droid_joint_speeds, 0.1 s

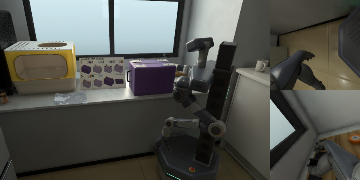R joints 55 83 -83 34 10 -62 158, 585 -773 754, 67 -63 -40, -69 -73 0, 55, tips 15 12 125, 24 81 125, 6 82 125, -10 40 66, -21 39 59. L joints -13 -57 17 129 0 -63 -1, 127 305 428, -44 26 -86, -90 -4 44, 96, tips 15 12 123, 21 -106 124, 4 -106 125, -13 -107 122, -28 -104 102. Torso joints 253. Base. Camera -208 1329 1392, 46 -79 -41, -86 -51 3

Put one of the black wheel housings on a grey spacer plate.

[-0.04, -0.03, 0.00, -0.08, -0.02, 0.05, 0.03, 0.43, 0.000, 0.000, 0.000, 0.000, 0.000, 0.000, 0.000, 0.000, 0.000, 0.000, 0.000, 0.000, 0.000, 0.000, 0.000, 0.00, 0.00, 0.00, 0.00, 0.00, 0.00, 0.00, 0.00, 0.000, 0.000, 0.000, 0.000, 0.000, 0.000, 0.000, 0.000, 0.000, 0.000, 0.000, 0.000, 0.000, 0.000, 0.000, 0.000, 0.000, 0.000, 0.00]
